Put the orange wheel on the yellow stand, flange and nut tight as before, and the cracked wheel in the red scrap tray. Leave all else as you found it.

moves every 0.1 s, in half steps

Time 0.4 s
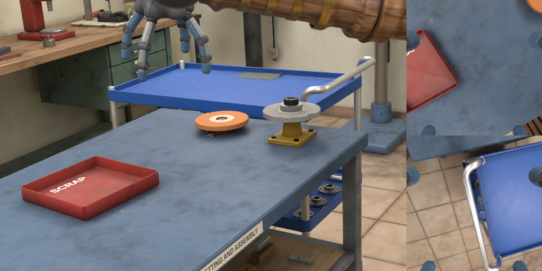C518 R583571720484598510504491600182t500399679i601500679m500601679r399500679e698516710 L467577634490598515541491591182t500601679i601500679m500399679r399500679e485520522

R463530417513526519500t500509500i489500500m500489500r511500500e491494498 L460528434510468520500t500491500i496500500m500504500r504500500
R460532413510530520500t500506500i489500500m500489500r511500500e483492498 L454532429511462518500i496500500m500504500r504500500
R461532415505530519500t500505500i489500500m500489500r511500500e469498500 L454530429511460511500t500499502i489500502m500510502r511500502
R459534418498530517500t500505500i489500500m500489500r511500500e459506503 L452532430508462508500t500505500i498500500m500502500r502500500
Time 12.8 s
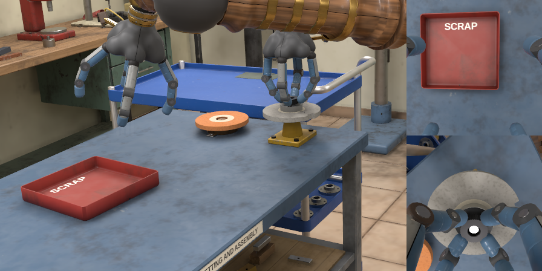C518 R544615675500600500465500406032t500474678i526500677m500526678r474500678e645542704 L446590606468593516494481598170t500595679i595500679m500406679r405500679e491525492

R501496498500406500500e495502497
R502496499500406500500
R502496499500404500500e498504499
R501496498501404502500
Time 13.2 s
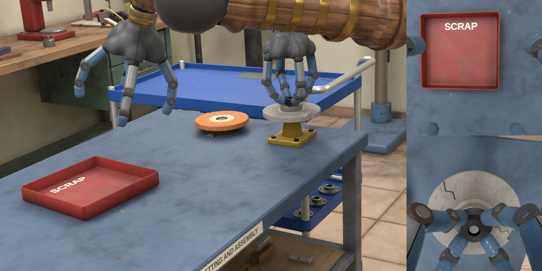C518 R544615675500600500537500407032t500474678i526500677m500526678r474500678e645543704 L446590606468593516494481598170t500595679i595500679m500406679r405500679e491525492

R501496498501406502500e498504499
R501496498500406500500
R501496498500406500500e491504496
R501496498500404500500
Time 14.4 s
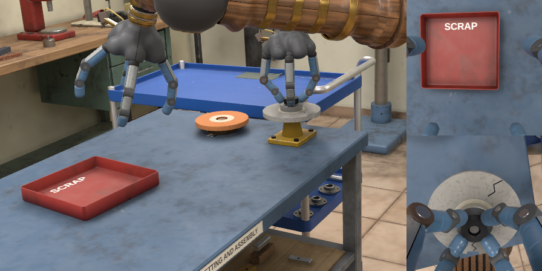C518 R544615675500600500599500487032t500474678i526500677m501526678r474500678e645544704 L446590606468593516494481598170t500595679i595500679m500406679r405500679e491525492

R503496497500496500500t500499500i501500500m500501500r499500500
R503496497500502500500t500499500i501500500m500501500r499500500
R504498499500538500500t500498500i502500500m500502500r498500500e495498497
R502498499501576502500t500498500m500502500r498500500
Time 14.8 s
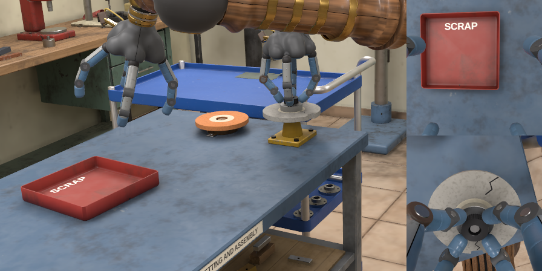C518 R544615675500600500595500470037t500472678i529500678m501529678r472500678e644544704 L446591606468593516494481598170t500595679i595500679m500406679r405500679e491525492

R502498499500592500500t500494500i505500500m500506500r494500500e495498497
R504498499500594500500t500491500i511500500m499509500r491500500
R504498501500596500500t500492500r491500500e498498499
R504498501500596500500t500495500i506500500
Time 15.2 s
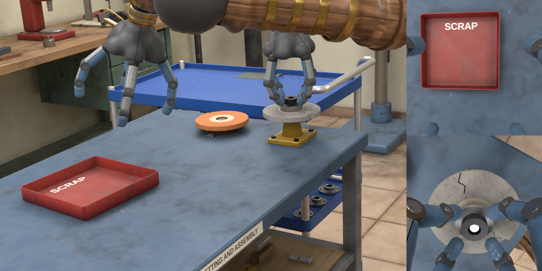C518 R544615675500600500559500419053t500464679i537500678m500536678r465500678e645543704 L446591606468593516494481598170t500595679i595500679m500406679r405500679e491525492

R502498499500594500500i502500501r497500501e495496497
R502500499500594500500
R502498499500594500500m500501500e495496497
R504498499500594500500
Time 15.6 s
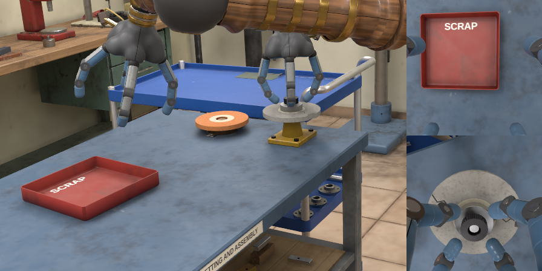C518 R544615675500600500481500402057t500462679i539500679m500538678r461500679e645542704 L446591606468593516494481598170t500595679i595500679m500406679r405500679e491525492

R504498499500594500500
R504498499500594500500e498500499
R502498499500594500500
R502498499500594500500e495496497
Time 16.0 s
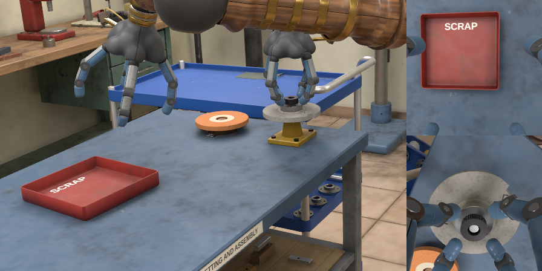C518 R544615675500600500421500439057t500462679i539500679m500539679r461500679e645542704 L446590606468593516494481598170t500595679i595500679m500406679r405500679e491525492

R502500499500594500500
R502498499500594500500e495496497
R504498499500594500500
R504496499501594502500e498496499
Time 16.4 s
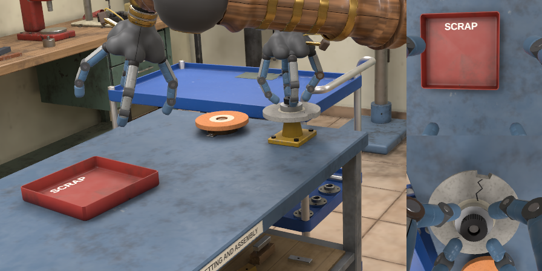C518 R544615675500600500400500507057t500462679i539500679m500539679r461500679e644540704 L446590606468593516494481598170t500595679i595500679m500406679r405500679e491525492

R504498499501594502500e498496499
R504498499500594500500e495496497
R502498499498594501500t500504500i495500500m500496500r505500500e495496497
R502498499498594501500t500509500i490500500m500491500r511500500
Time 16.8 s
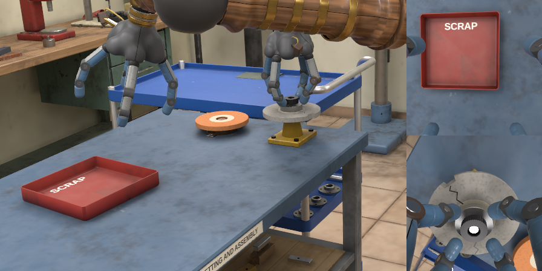C518 R544615675500600500430500571054t500464679i537500679m500537679r463500679e644539704 L446591606468593516494481598170t500595679i595500679m500406679r405500679e491525492

R502498501500588500500t500511501i488500500m500489501r513500500e495496497
R504498499500558500500t500510500i493500499m500489500r506500499
R504498499501522502500t500505500i494500500m500495500r506500500
R504498499501506502500t500502499i497500499m500497498r505500498
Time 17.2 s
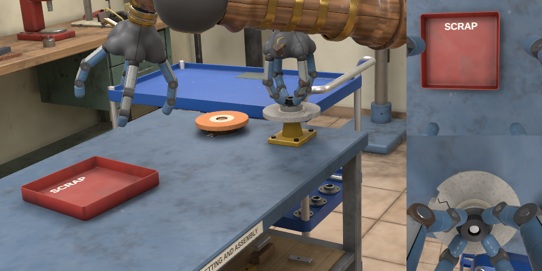C518 R544615675500600500459500591035t500473679i528500679m500528680r472500680e645538704 L446590606468593516494481598170t500595679i595500679m500406679r405500679e491525492

R502498499500498500500t500505497i491500496m500491495r511500495
R502500499500462500500t500509495i486500493m500486493r516500492
R502498499500424500500m500486493e498506499
R502496499500408500500t500510495i485500493m500485493r517500492
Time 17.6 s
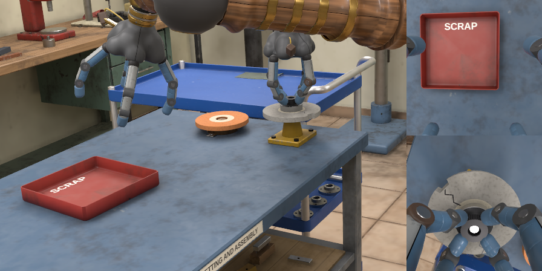C518 R544615675500600500429500570033t500474678i526500678m500526678r474500679e645538704 L446591606468593516494481598170t500595679i595500679m500406679r405500679e491525492

R502496499500406500500i484500492m500485492r518500491e493510498
R502496499500406500500t500511494
R502496499500404500500i485500492e498506499
R502496499500404500500
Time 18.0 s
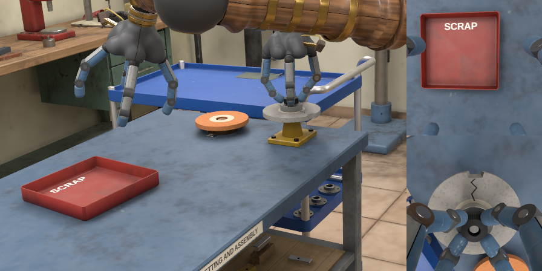C518 R544615675500600500400500505032t500474678i526500678m500526678r474499679e645540704 L446591606468593516494481598170t500595679i595500679m500406679r405500679e491525492

R502496499500406500500e493508498
R502496499500406500500e498502499
R503496497501406502500
R503496497501406502500e493508498
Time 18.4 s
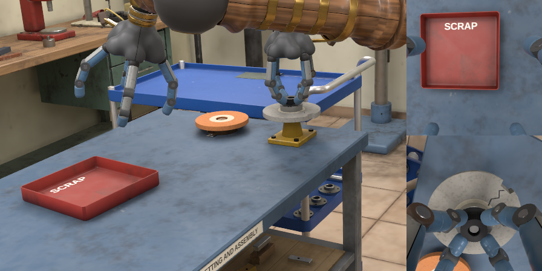C518 R544615675500600500422500438032t500474678i526500678m500526678r474499679e645541704 L446591606468593516494481598170t500595679i595500679m500406679r405500679e491525492

R502496499500404500500
R502496499500404500500e491506496
R501496498500406500500
R503496497500406500500e498504499
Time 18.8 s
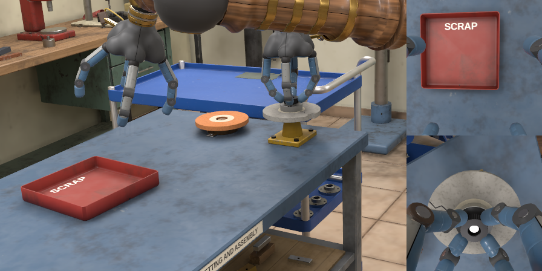C518 R544615675500600500483500401032t500474678i526499678m500526678r474499679e645543704 L446590606468593516494481598170t500595679i595500679m500406679r405500679e491525492

R504496499500406500500
R502496499500406500500t500511495i484500492m499486494r517501491e498504499
R502496499500404500500
R504496499500404500500e498504499
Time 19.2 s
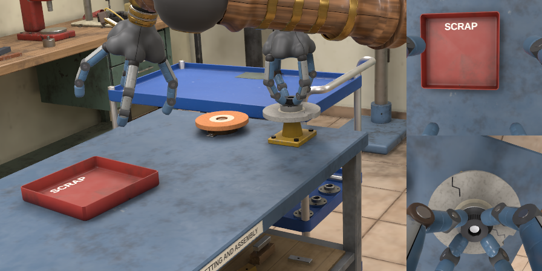C518 R544615675500600500553500415032t500474678i526500678m500526678r474500678e645543704 L446590606468593516494481598170t500595679i595500679m500406679r405500679e491525492

R503496497501406502500
R503496497501406502500e498504499
R504496499500406500500
R502496499500412500500e491502496
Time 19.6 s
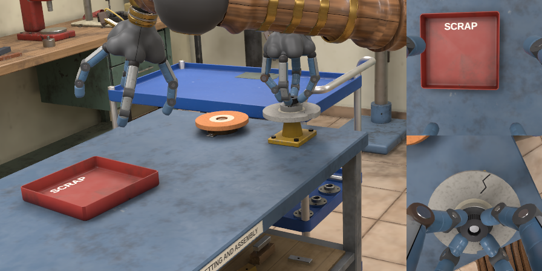C518 R544615675500600500596500471032t500474678i526500678m500526678r474500678e645544704 L446591606468593516494481598170t500595679i595500679m500406679r405500679e491525492

R502496499500446500500
R503498497501482502500
hold
R504496499500500500500
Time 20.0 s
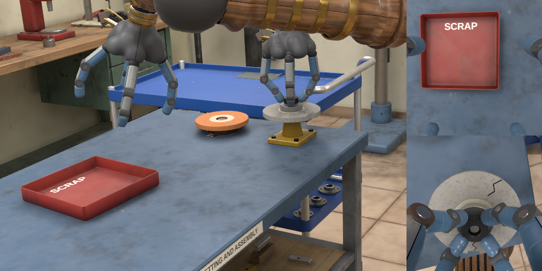C518 R544615675500600500599500486032t500474678i526500678m500526678r474500678e645544704 L446591606468593516494481598170t500595679i595500679m500406679r405500679e491525492

hold
Rt500508496i487499493m499488494r515501493
Rt500507497i489499495m499491496r512501495
Rm499491495r512501494
Rt500504498i494500497m499495498r506500497
R502498499500496500500t500501500i499500500m500499500r501500500
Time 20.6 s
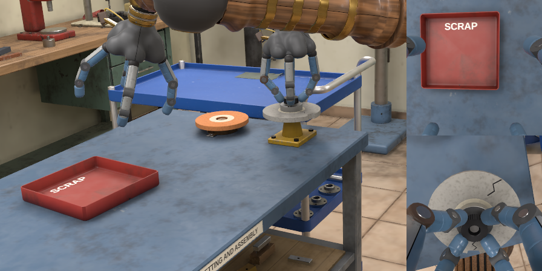C518 R544615675500600500599500487034t500474679i527500678m500527678r474500679e645544704 L446590606468593516494481598170t500595679i595500679m500406679r405500679e491525492

R502498499500494500500t500499500i501500500m500501500r499500500
R504498499500494500500t500498500i501500500m500501500r499500500
R504498499500518500500t500498499i502500499m500502499r498500499
R502498499500558500500t500498499i502500499m500503499r498500499e495500497
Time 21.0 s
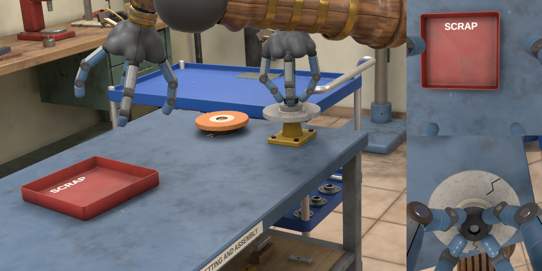C518 R544615675500600500597500477038t500471678i529500678m500529678r472500679e645544704 L446591606468593516494481598170t500595679i595500679m500406679r405500679e491525492

R502498499501586502500t500492500i509500500m500508500r491500500
R504498499501594502500t500491501i510500501m500509501r490500501e498496499
R504498499500594500500t500492501i508500501m500508501
R504498499500594500500r496500500e495496497
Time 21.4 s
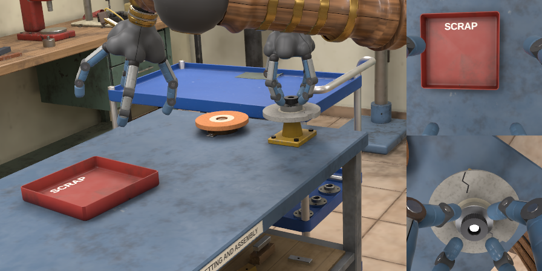C518 R544615675500600500566500425054t500463679i537500679m500537679r463500679e645543704 L446590606468593516494481598170t500595679i595500679m500406679r405500679e491525492

R502498499500594500500
R502498501500596500500
R504498499500596500500r499500500e498500499
R504498499500594500500
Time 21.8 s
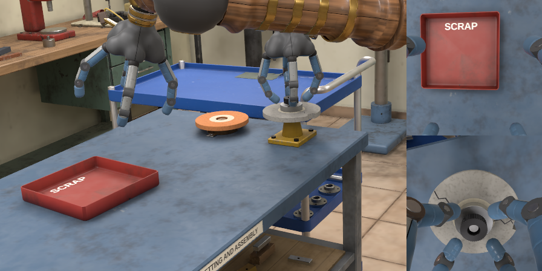C518 R544615675500600500490500401058t500461679i539500679m500539679r462500679e645543704 L446590606468593516494481598170t500595679i595500679m500406679r405500679e491525492

R502498499500594500500e495494497
R502500499500594500500
R502498499500594500500e495496497
R502498499498594501500
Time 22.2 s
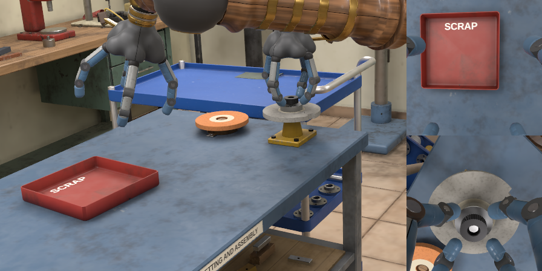C518 R544615675500600500427500432058t500461679i539500679m500539679r461500679e645541704 L446591606468593516494481598170t500595679i595500679m500406679r405500679e491525492

R502498499498594501500e495494497
R504498499500594500500
R504496499500594500500
R504498499500594500500e495496497
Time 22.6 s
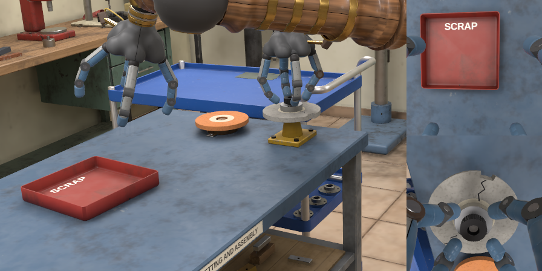C518 R544615675500600500400500498058t500461679i539500679m500539679r461500679e645540704 L446591606468593516494481598170t500595679i595500679m500406679r405500679e491525492

R504500501500594500500
R502498501500594500500
R502498499500594500500t500503500i498500500m500498500r502500500e495496497
R502498499500594500500t500508500i493500500m500492500r507500500
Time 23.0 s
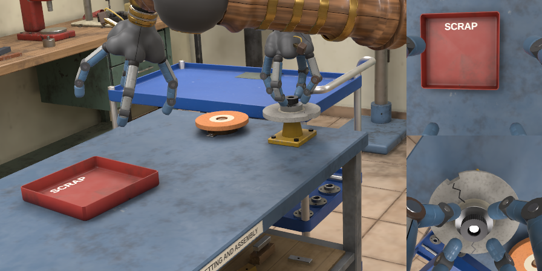C518 R544615675501600500424500565056t500463679i538500679m500538679r462500679e644539704 L446590606468593516494481598170t500595679i595500679m500406679r405500679e491525492

R504498499501594502500t500513500i488500500m500488500r512500500e498496499
R504498499501574502500t500508500i488500500m500488500r512500500
R504498499500538500500t500504498i494500498m500494498r506500498
R502498499500512500500t500508496i489500495m500489495r511500495
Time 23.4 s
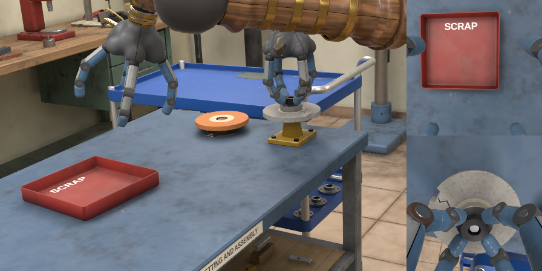C518 R544615675500600500459500591036t500472679i528500679m500528679r472500679e645538704 L446590606468593516494481598170t500595679i595500679m500406679r405500679e491525492

R502498499500504500500t500513494i484500491m500484491r516500491
R504498499500482500500m500484492e498502499
R504496499500442500500
R502496499500414500500m500484492e498504499
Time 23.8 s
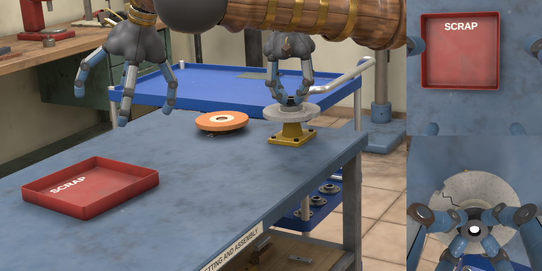C518 R544615675501600500442500582032t500475678i526500678m500527678r474500678e645539704 L446591606468593516494481598170t500595679i595500679m500406679r405500679e491525492

R502496499498406501500
R502496499500404500500e493508498
R502496499501404502500
R502496499501406502500e493506498
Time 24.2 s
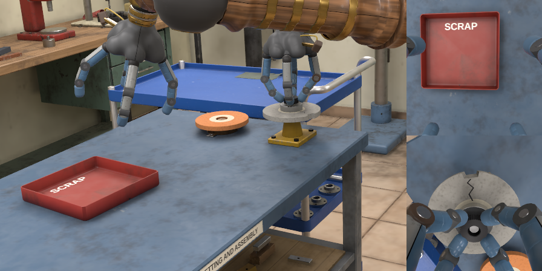C518 R544615675500600500401500514032t500474678i526500678m500526678r474500678e645540704 L446590606468593516494481598170t500595679i595500679m500406679r405500679e491525492

R502496499500406500500
R502496499500404500500e491506496
R502496499500404500500
R502496499501406502500e493506498
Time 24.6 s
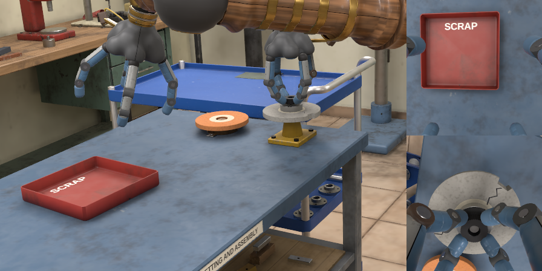C518 R544615675500600500417500445032t500474678i526500678m500526678r474500678e645541704 L446591606468593516494481598170t500595679i595500679m500406679r405500679e491525492

R502496499501406502500
R501496498500406500500e498506499
R501496498500406500500
R501496498500406500500e495502497
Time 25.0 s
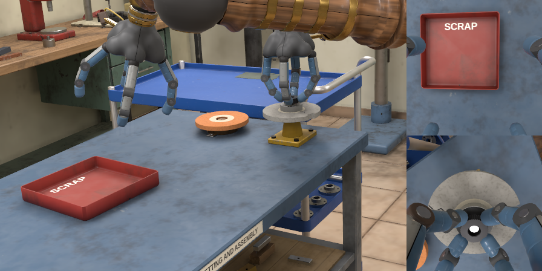C518 R544615675500600500474500403032t500474678i526500678m500526678r474500678e645542704 L446591606468593516494481598170t500595679i595500679m500406679r405500679e491525492

R504496499500404500500
R503496497500404500500e498504499
R501496498500406500500
R502496499500406500500e498504499
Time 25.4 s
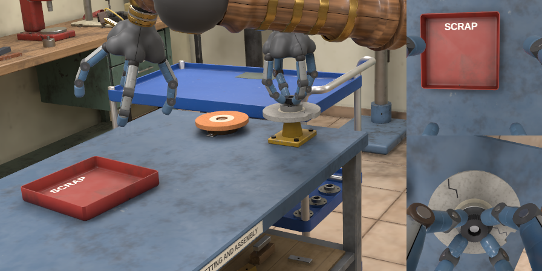C518 R544615675500600500545500411032t500474678i526500678m500526678r474500677e644543704 L446590606468593516494481598170t500595679i595500679m500406679r405500679e491525492

R504496499498406501500
R503496497500406500500e498504499
R503496497500404500500
R503496497500404500500e498506499
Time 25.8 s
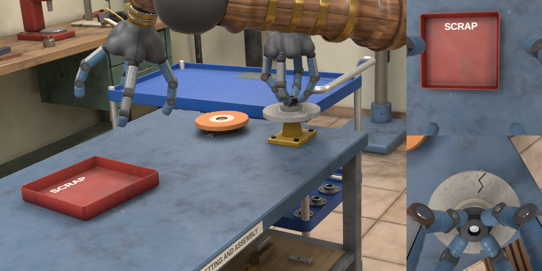C518 R544615675500600500593500463032t500474678i526500678m500526678r474500677e645544704 L446591606468593516494481598170t500595679i595500679m500406679r405500679e491525492

R504496499500428500500
R504496499500466500500
hold
hold
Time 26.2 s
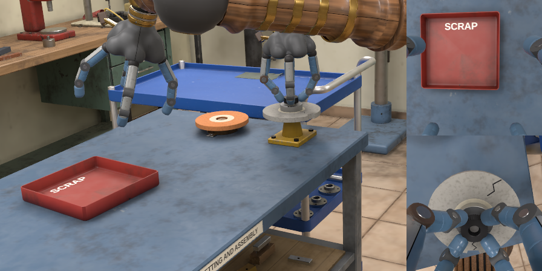C518 R544615675500600500599500486032t500474678i526500678m500526678r474500677e645544704 L446591606468593516494481598170t500595679i595500679m500406679r405500679e491525492

R503496497500498500500t500509496i489501495m499488494r511500495
R503496497500496500500t500503499i496500499m500496499r504500499
R504496499500496500500t500499500i501500500m500501500r499500500
R504496499500502500500t500499500m500501500r499500500
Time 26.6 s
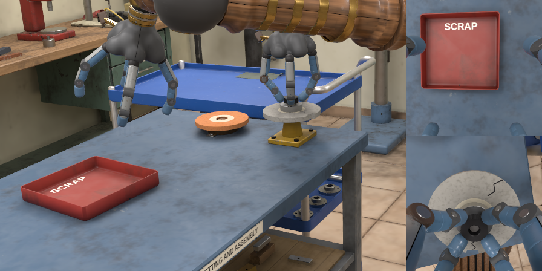C518 R544614675500600500599500488035t500473679i528500678m500528679r472500678e645544704 L446590606468593516494481598170t500595679i595500679m500406679r405500679e491525492

R504498499500536500500t500498499i502500499m500502499r498500499e498498499
R502498499500574500500t500498499i502500499m500502499r498500499
R502498499500592500500t500494500i506500500m500506500r494500500e495496497
R504500499500596500500t500490501i510500501m500509501r490500501
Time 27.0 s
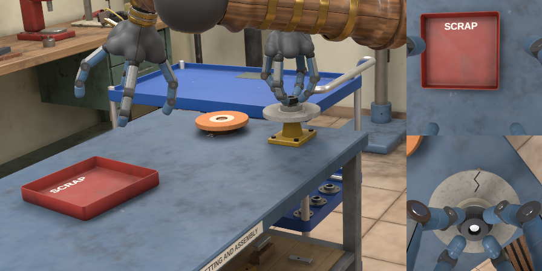C518 R544614675500600500578500438043t500468678i531500678m500531678r469500677e645543704 L446591606468593516494481598170t500595679i595500679m500406679r405500679e491525492

R504498499500594500500i508500501m500508501e498500499
R502498499500594500500t500495500m500506501
R502498499500594500500e495496497
R504498499500594500500
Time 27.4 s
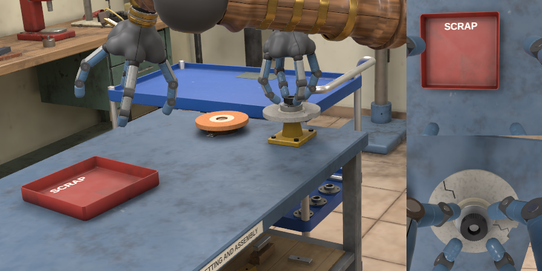C518 R544614675500600500518500402057t500461679i538500679m500538679r462500678e645543704 L446591606468593516494481598170t500595679i595500679m500406679r405500679e491525492

R504498501500594500500i501500500e498498499
R502498501500594500500
R502498499500596500500e495496497
R502498499500596500500
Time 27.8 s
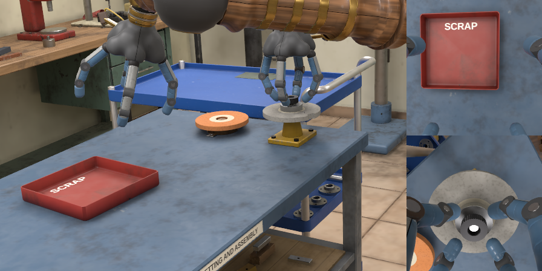C518 R544614675500600500447500415057t500461679i539500679m500538679r462500678e645542704 L446591606468593516494481598170t500595679i595500679m500406679r405500679e491525492

R504498499500594500500e495494497
R504498499500594500500
R502498499500594500500
R502498499500594500500e495498497
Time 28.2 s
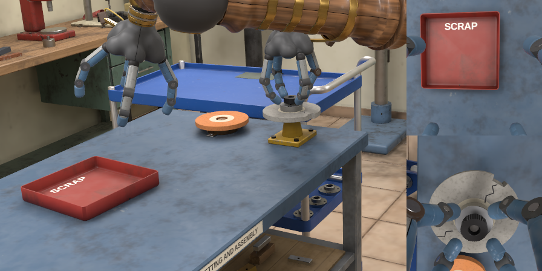C518 R544614675500600500404500471057t500461679i539500679m500538679r462500678e645541704 L446590606468593516494481598170t500595679i595500679m500406679r405500679e491525492

R504498499501594502500
R504498499501594502500e498494499
R504498499500594500500
R502498499498594501500e495496497
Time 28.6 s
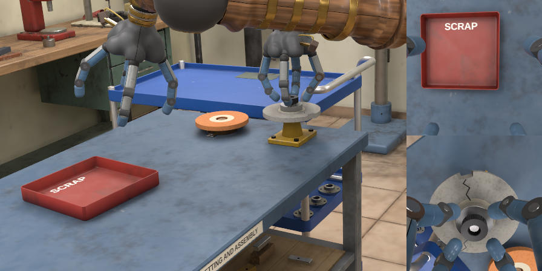C518 R544614675500600500409500542057t500461679i539500679m500538679r462500678e645539704 L446590606468593516494481598170t500595679i595500679m500406679r405500679e491525492

R502500499498594501500t500504500i496500500m500495500r503500500
R502498501500594500500t500510500i491500500m500490500r509500500e495496497
R504498499500588500500t500512500i489500500m500488500r511500500
R504498499500556500500t500510500i489500500m500494500r511500500
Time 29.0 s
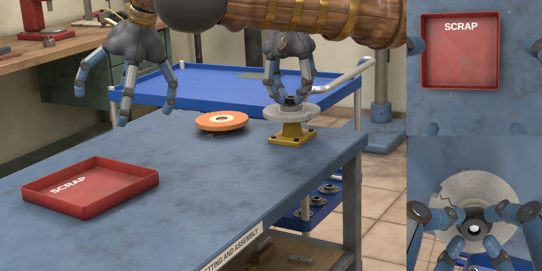C518 R544614675500600500455500589038t500472679i530500679m500529679r470500679e645538704 L446590606468593516494481598170t500595679i595500679m500406679r405500679e491525492

R504498499500522500500t500505500i495500500m500494500r505500500
R502498499501506502500t500501500i499500500m500498499r501500500
R502498499501498502500t500505497i494501496m500491496r506500497e495496497
R502498499500462500500t500509495i488501493m500486492r512500493e495500497
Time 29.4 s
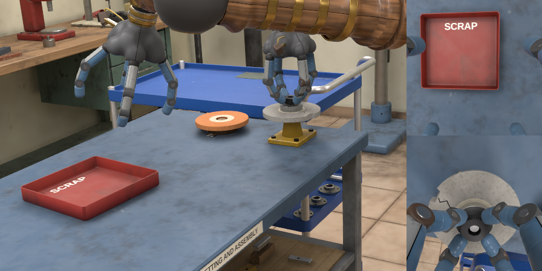C518 R544615675500600500455500589034t500474679i527500678m500527679r473500679e645537704 L446591606468593516494481598170t500595679i595500679m500406679r405500679e491525492

R502498499500424500500t500508496i490501495m500488494r511500495
R502496499500408500500t500508496i489500495m500487494r511501494e496512499
R502496499500406500500t500510495i488499494m501485493r513501493
R502496499500406500500t500511494i485499493m501483492r515501492e498506499
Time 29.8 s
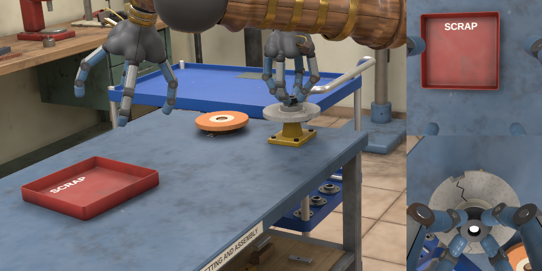C518 R544615675500600500409500540033t500474678i526500678m499526678r474499678e645540704 L446590606468593516494481598170t500595679i595500679m500406679r405500679e491525492

R504496499500404500500i486499493
R502496499500404500500e498506499
R502496499500406500500
R504496499500406500500e498504499
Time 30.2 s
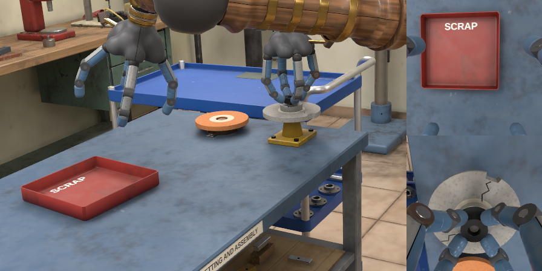C518 R544615675500600500405500469032t500474678i526500678m500526678r474499678e645541704 L446590606468593516494481598170t500595679i595500679m500406679r405500679e491525492

R504496499501406502500
R502496499501406502500e493504498
R502496499500404500500
R501496498500404500500
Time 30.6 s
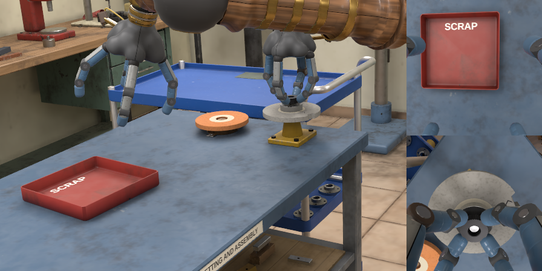C518 R544615675500600500449500414032t500474678i526500678m500526678r474499677e645542704 L446590606468593516494481598170t500595679i595500679m500406679r405500679e491525492

R501496498500406500500e495502497
R504496499500406500500
R504496499502406501500t500512494i486499493m501484492r514502493
R504496499501406502500e493506498
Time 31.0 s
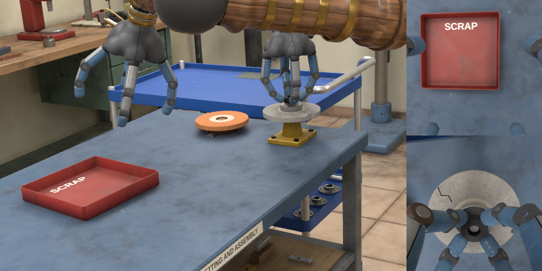C518 R544615675500600500519500402032t500474678i526499678m500526678r474499677e645543704 L446591606468593516494481598170t500595679i595500679m500406679r405500679e491525492

R504496499500404500500
R502496499500404500500e495500497
R502496499500406500500
R503496497501406502500
